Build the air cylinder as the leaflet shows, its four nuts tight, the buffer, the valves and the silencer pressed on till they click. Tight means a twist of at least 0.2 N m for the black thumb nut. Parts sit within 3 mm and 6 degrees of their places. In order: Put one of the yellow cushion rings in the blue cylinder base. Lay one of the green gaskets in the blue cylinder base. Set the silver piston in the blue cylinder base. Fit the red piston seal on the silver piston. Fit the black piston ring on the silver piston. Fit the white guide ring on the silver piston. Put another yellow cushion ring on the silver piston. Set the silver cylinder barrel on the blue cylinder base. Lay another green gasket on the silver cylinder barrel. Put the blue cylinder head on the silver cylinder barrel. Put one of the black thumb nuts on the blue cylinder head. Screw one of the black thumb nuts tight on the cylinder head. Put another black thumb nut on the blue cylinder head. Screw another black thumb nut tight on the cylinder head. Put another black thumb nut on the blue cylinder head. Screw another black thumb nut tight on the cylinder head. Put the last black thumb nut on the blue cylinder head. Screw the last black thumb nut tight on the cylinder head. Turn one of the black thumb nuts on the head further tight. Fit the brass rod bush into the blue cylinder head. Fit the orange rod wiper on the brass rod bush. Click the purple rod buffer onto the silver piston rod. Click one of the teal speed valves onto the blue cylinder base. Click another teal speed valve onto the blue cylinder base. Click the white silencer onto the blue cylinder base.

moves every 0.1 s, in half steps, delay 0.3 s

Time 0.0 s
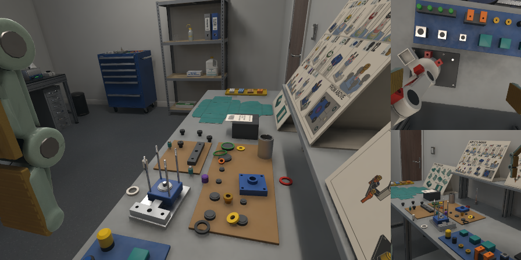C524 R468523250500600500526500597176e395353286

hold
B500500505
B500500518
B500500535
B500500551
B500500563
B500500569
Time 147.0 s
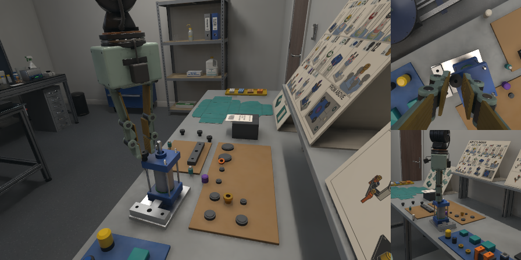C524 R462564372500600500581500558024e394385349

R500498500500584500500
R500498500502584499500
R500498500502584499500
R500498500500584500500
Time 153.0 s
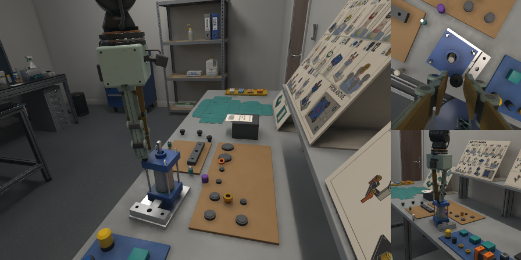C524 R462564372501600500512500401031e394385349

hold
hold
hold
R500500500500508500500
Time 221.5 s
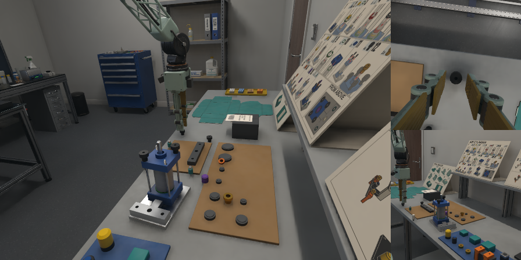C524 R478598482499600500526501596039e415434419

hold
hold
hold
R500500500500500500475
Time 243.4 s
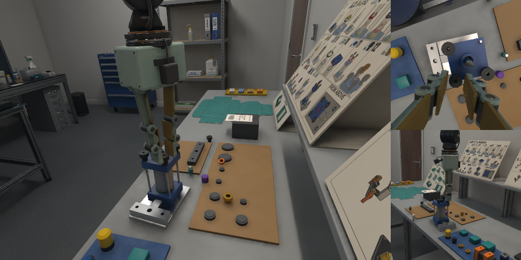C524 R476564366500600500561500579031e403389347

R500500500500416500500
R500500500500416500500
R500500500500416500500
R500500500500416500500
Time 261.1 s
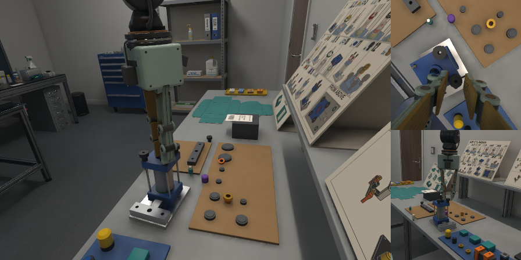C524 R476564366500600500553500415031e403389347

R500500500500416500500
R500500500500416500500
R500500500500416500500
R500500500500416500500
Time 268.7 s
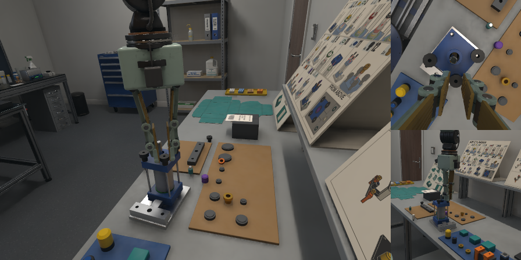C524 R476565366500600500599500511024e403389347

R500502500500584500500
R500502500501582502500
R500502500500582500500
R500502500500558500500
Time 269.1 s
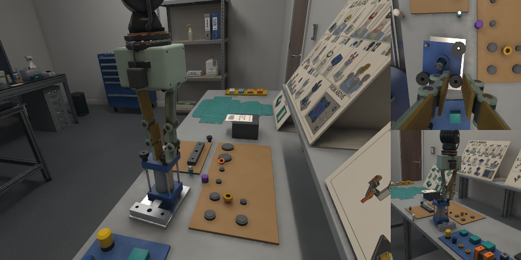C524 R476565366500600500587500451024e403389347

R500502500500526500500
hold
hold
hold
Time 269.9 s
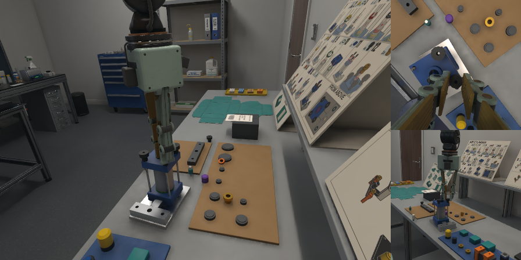C524 R476565366500600500549500413024e403389347

hold
hold
hold
hold
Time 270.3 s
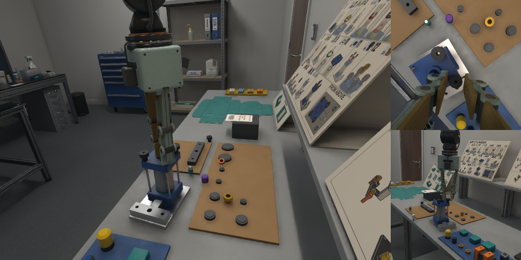C524 R476565366500600500549500413031e403389347

hold
hold
R500502500
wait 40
R500482500
R500462500500498500500
R499438503500492500500
R502432505500482500500
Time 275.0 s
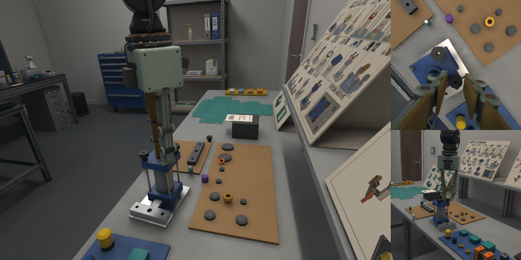C524 R476565366500600500549500413031e404390347

R507448521500466500500
R512476536500454500508
R523506560498446501500
R526524578498442501500
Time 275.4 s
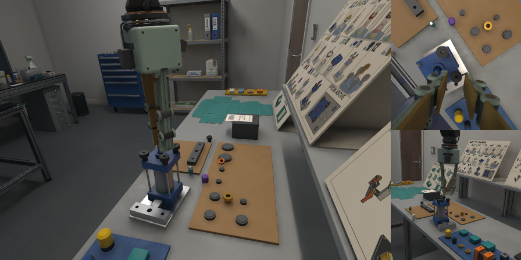C524 R476557366500600500552500415031e396385345

R530534587501440502500
R530536585503438501500
R529532584502438499500
R530534585504438498500
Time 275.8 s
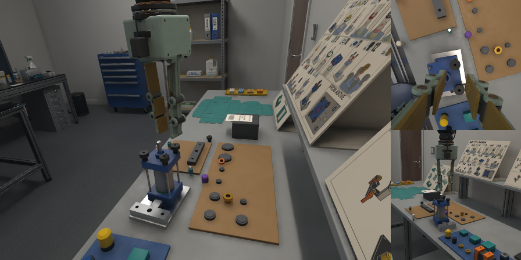C524 R480553378500600499581499441039e398387351

R530534587504438498500
R530534587504438498500
R529534588504440498500
R530534585503440497500
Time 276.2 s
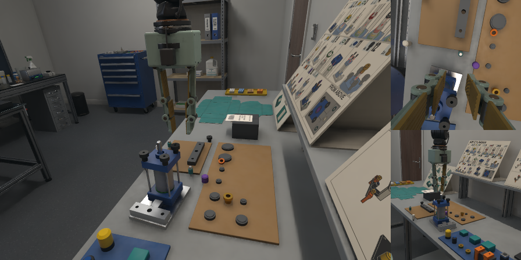C524 R486560396499600499598501482039e407395362

R531534585503438497500
R530532585504438498500
R530534587504438498500
R530534585504440498500
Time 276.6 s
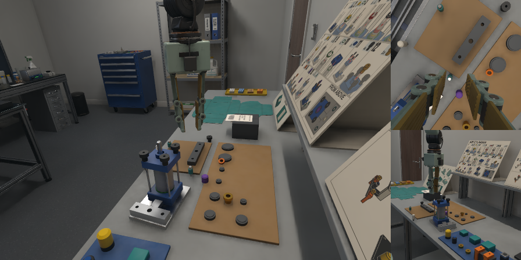C524 R492567413499600498596502526039e414404374

R530534587505440498500
R531534585505438498500
R530534585504438498500
R530534587503440497500
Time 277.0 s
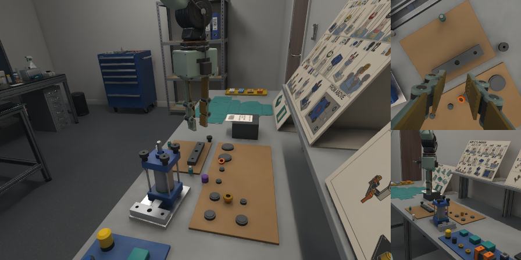C524 R497574431499600498576502565039e421414385

R529532584503442497500
R527530575505446498500
R520524555504460498500
R514516535503476497500
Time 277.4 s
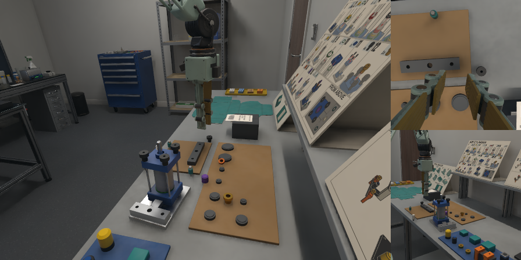C524 R503580447498600498545502589039e426426397

R506504517503488497500
hold
R501500497504500498500
hold
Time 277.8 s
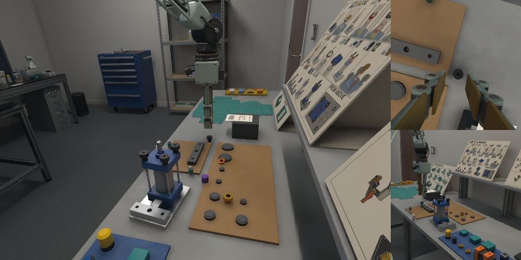C524 R508586461499600498511502599039e429435404

R500500500
R500504500
R500518500
R502536499
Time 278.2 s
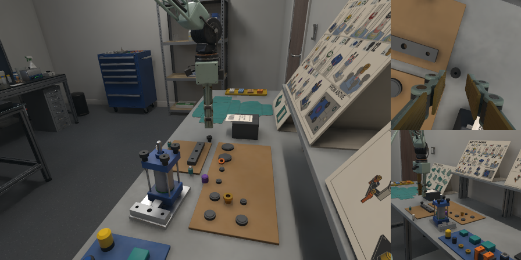C524 R508586462500600500509500600039e429435404

R500556500
R500566500
R500556500
R499536498
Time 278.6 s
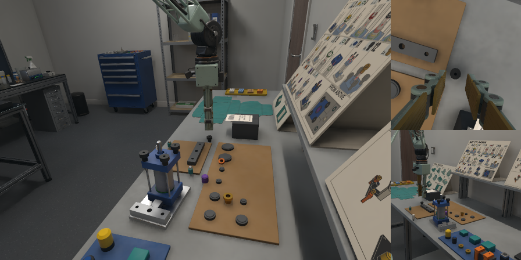C524 R508589462500600500509500600039e430436405

R499514498
hold
hold
hold
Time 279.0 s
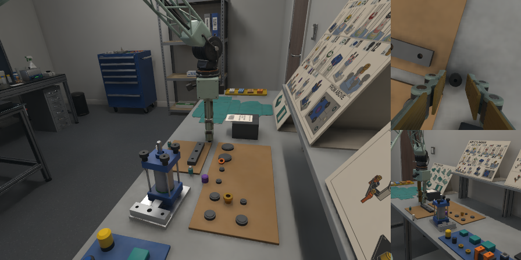C524 R508601462500600500509500600039e433443407

R501500502500500500475
hold
hold
hold
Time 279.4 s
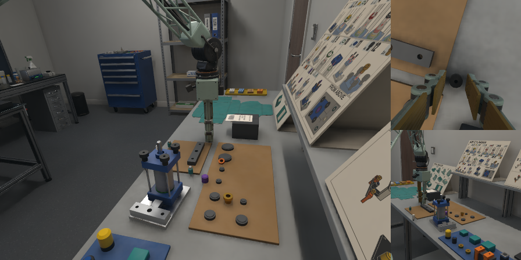C524 R508601461500600500509500600039e433442407

hold
hold
R500498500
R500486500
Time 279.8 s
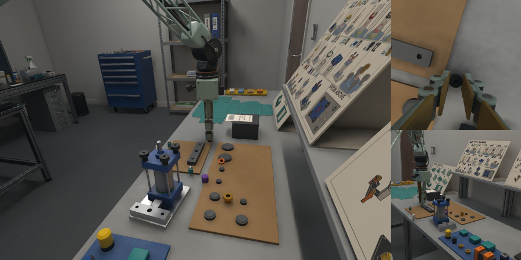C524 R508601462500600500509500600024e433443407

R500472500
R500466500
R499472498
R499486498
hold
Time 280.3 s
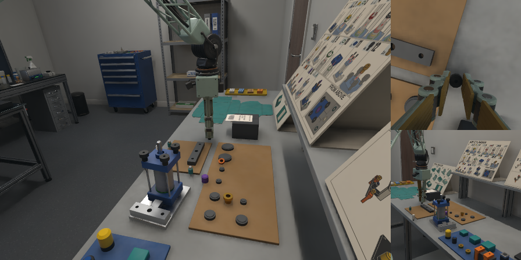C524 R508597462500600500509500600023e433441406

hold
hold
R498482496500484500500
R496466491500468500500
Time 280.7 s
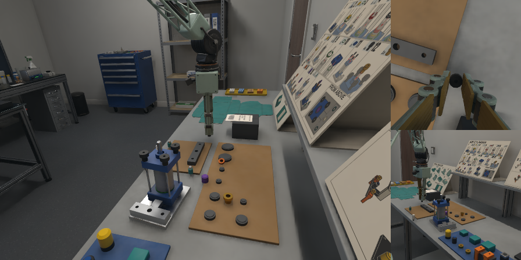C524 R508594462500600500509500600023e432439406

R486454473500452500500
R475458454500442500500
R466466439498436501500
R462468431499436503500
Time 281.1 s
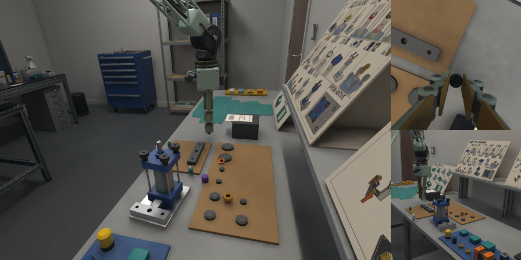C524 R507590460501600500494500600023e430437404

R462474430497436503500
R461472428497436503500
R462474430496436502500
R462474430496434502500
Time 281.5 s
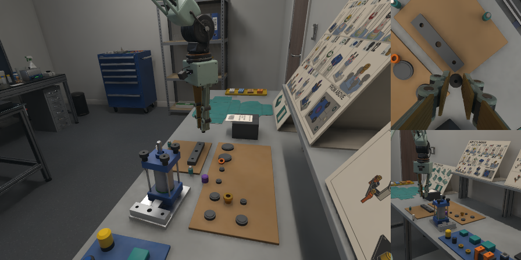C524 R501583448501600501450499586023e425424396

R462474430496434502500
R461472428497436503500
R461472428497436503500
R461472428496436502500
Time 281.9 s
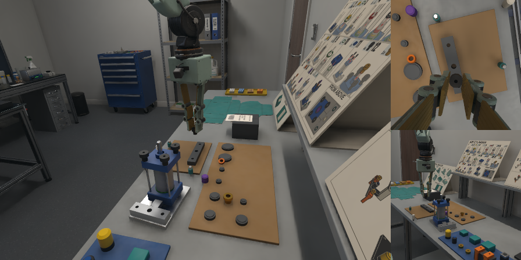C524 R493577433502600502416500554023e419413387

R462474430496436502500
R462474430495436502500
R461474428495436504500
R462474430497436503500
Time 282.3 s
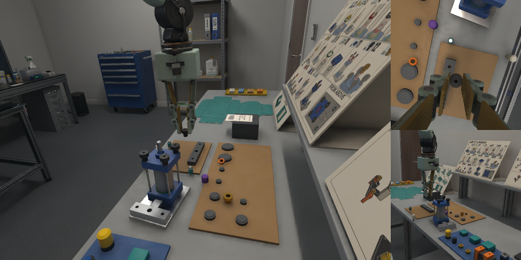C524 R485572418501600502400501510023e412404377

R462474430496434502500
R462474430496434502500
R462472430496436502500
R465474432496440502500
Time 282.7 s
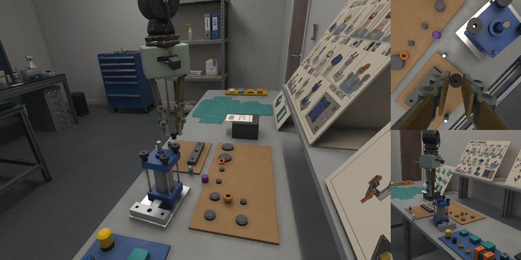C524 R477566403501600501407501464023e405396368

R472480447497454503500
R482488464497468503500
R493496484497484503500
hold
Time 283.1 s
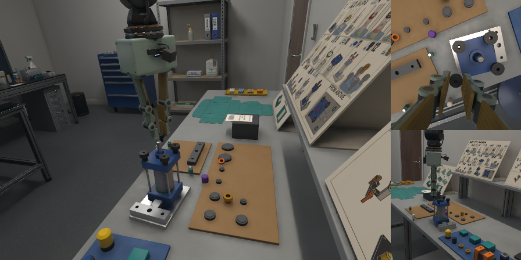C524 R470562390501600501429502430023e397388358

hold
R500500500
R500498500499500498500
R500504500
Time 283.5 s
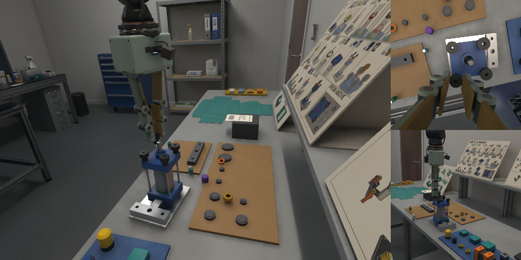C524 R467560386500600500440500420023e395387356

R500512500
R500520500
R500520500
R500516500
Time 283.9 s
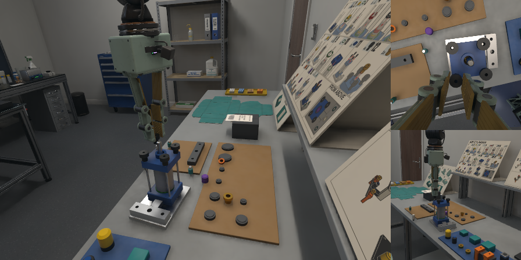C524 R467560386500600500440500420023e395387356

hold
R500502500
hold
hold
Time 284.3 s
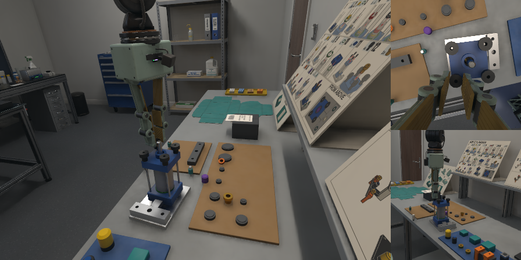C524 R467564386500600500440500420024e398388357

hold
R502500499500534500500
R502500499500566500500
R502500499500582500500
R500500500500584500500
R502500499500584500500
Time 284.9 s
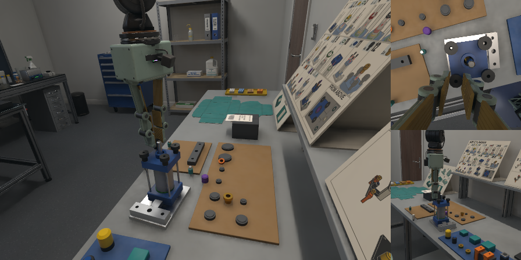C524 R467564386500600500434500425024e398388357

R502500499500584500500
R502500499500586500500
R500500500500586500500
R500500500500584500500
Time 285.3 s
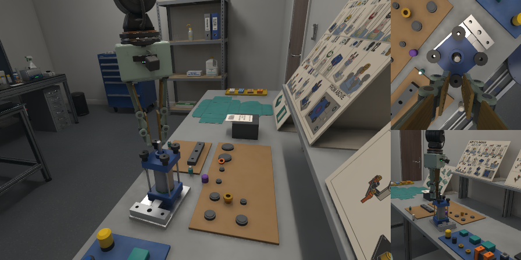C524 R467564386500600500403500475024e398388357

R500500500500582500500
R500500500500582500500
R500500500500582500500
R500500500500582500500
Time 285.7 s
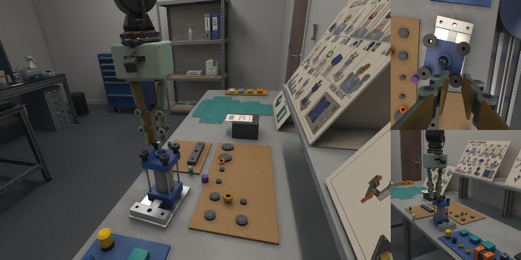C524 R467564386500600500407500536024e398388357

R500500500502582499500
R500498500502582499500
R500498500500582500500
R500498500501582502500
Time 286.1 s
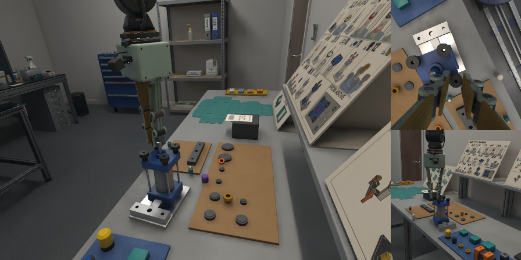C524 R467564386500600500443500582024e398388357

R500498500501584502500
R500498500500584500500
R500498500500584500500
R500498500502584499500
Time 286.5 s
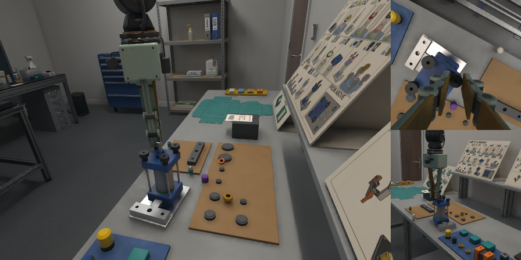C524 R467564386500600500500500600024e398388357

R500498500500584500500
R500498500500582500500
R500498500502582499500
R500498500502582499500
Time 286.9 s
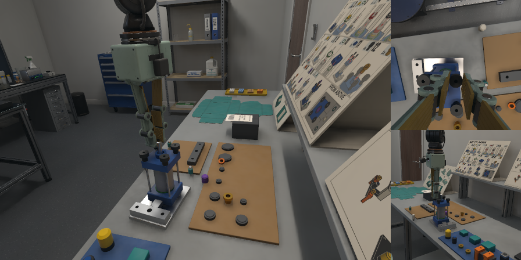C524 R467564385500600500557500582024e398388357

R500498500500582500500
R500498500500584500500
R500498500500584500500
R500498500500584500500
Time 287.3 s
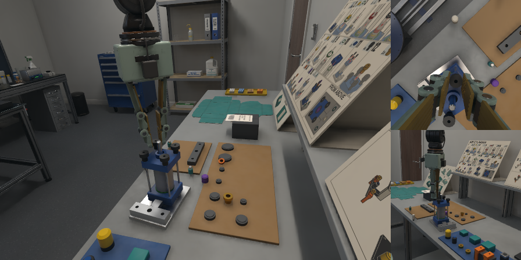C524 R467564385500600500594500535024e398388357

R500498500500584500500
R500498500502584499500
R500498500502582499500
R500498500500580500500
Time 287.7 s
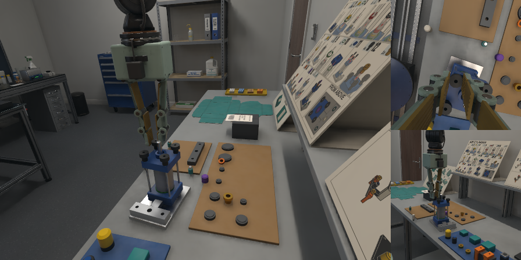C524 R467564385500600500597500475024e398388357

R500498500500558500500
R500498500500526500500
hold
R500498500500500500500
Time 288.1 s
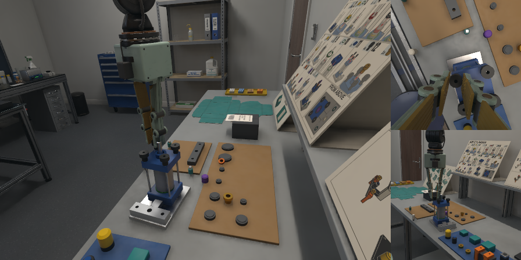C524 R467564385500600500566500425024e398388357

hold
hold
hold
R500498500500502500515
R500498500500502500507
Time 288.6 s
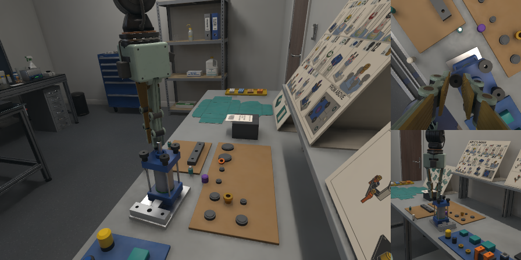C524 R467564385500600500556500417024e398388357

hold
hold
R500500500500484500500
R500500500500452500500
R500500500500426500500
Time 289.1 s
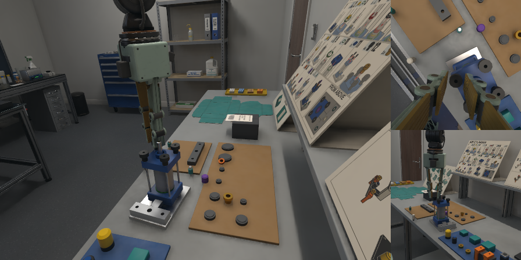C524 R467564385500600500556500417031e398388357

R500500500500418500500
R500500500500416500500
R500500500500416500500
R500500500500416500500
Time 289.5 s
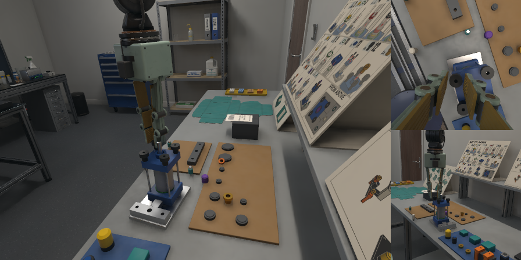C524 R467564386500600500573500431031e398388357

R500500500500416500500
R500500500500416500500
R500500500500416500500
R500500500500416500500
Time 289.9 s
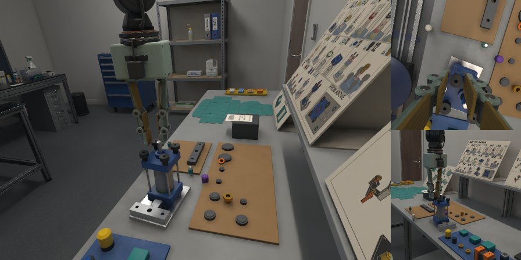C524 R467564386500600500600500493031e398388357

R500500500500416500500
R500500500500416500500
R500500500500416500500
R500500500499416498500
